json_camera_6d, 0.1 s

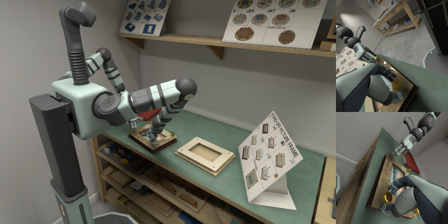R -87 174 1218, 0 90 43, -32 -41 85, 36, tips 13 15 104, 20 64 105, 5 64 105, -8 34 55. L -233 104 1363, 0 89 45, -53 -38 76, 36, tips 12 -15 104, 20 -64 106, 5 -63 106, -9 -33 55. Base. Camera 1617, -1 -90 -43
{"right": {"position": [-0.087, 0.174, 1.218], "rotation": [-0.946, 0.144, -0.289, -0.323, -0.409, 0.854], "gripper": 0.036, "thumb": [0.013, 0.015, 0.104], "index": [0.020, 0.064, 0.105], "middle": [0.005, 0.064, 0.105], "ring": [-0.008, 0.034, 0.055]}, "left": {"position": [-0.233, 0.104, 1.363], "rotation": [-0.846, 0.242, -0.474, -0.533, -0.378, 0.757], "gripper": 0.036, "thumb": [0.012, -0.015, 0.104], "index": [0.020, -0.064, 0.106], "middle": [0.005, -0.063, 0.106], "ring": [-0.009, -0.033, 0.055]}, "base": [0.000, 0.000, 0.000]}

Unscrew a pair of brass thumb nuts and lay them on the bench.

{"right": {"position": [-0.086, 0.173, 1.218], "rotation": [-1.000, -0.004, 0.030, 0.029, -0.438, 0.898], "gripper": 0.037, "thumb": [0.014, 0.015, 0.104], "index": [0.020, 0.064, 0.105], "middle": [0.005, 0.064, 0.105], "ring": [-0.008, 0.034, 0.055]}, "left": {"position": [-0.233, 0.104, 1.361], "rotation": [-0.981, 0.088, -0.173, -0.194, -0.435, 0.879], "gripper": 0.036, "thumb": [0.012, -0.015, 0.104], "index": [0.020, -0.064, 0.106], "middle": [0.005, -0.063, 0.106], "ring": [-0.009, -0.034, 0.055]}, "base": [0.000, 0.000, 0.000]}
